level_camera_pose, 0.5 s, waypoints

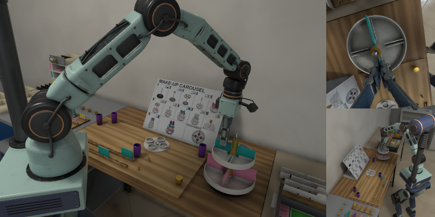R 257 457 755, 0 100 0, -51 0 -86, 3. Base. Camera 639, 2 40 91, 100 -5 0
R564614439500600500449500414003 B500500500

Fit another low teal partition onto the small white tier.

R564614439500600500449500414017
